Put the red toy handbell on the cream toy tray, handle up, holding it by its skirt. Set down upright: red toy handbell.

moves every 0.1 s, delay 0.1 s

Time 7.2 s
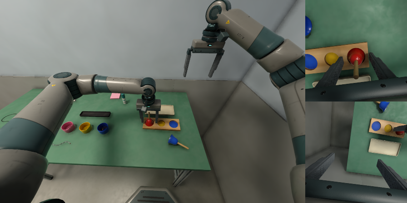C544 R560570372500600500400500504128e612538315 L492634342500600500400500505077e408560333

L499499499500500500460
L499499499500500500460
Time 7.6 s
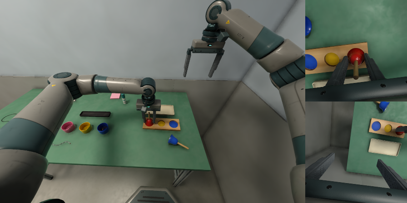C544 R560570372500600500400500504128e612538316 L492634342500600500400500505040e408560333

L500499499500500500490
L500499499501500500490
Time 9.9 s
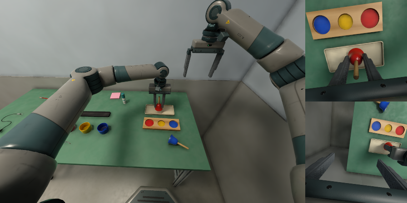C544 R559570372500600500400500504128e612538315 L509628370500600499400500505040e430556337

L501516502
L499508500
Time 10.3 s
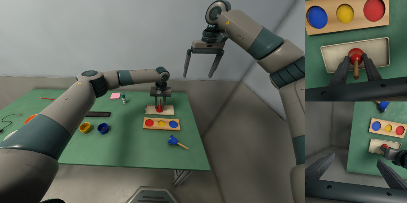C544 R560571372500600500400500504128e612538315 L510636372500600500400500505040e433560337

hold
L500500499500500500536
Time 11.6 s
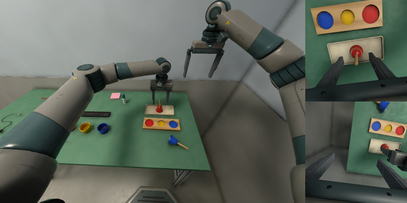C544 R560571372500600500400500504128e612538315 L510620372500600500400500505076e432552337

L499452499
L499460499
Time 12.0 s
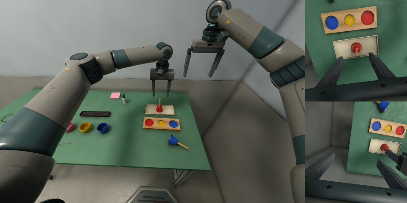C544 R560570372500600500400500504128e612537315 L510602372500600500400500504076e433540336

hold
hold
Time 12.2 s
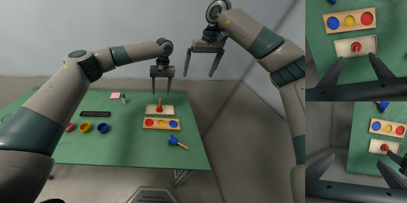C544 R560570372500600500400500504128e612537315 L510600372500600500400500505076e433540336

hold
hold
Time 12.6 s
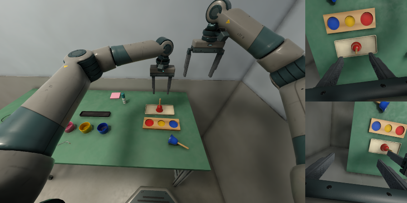C544 R560570372500600500400500504128e612537315 L510600372500600500400500505076e433539336

hold
hold
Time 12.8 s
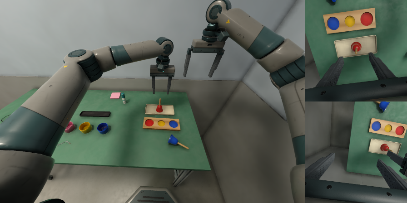C544 R560570372500600500400500504128e612537315 L510600372500600500400500505076e433539336

hold
hold
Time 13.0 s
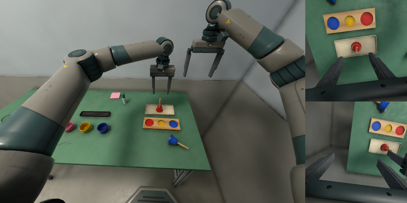C544 R560570372500600500400500504128e612537315 L510600372500600500400500505076e433539336

done
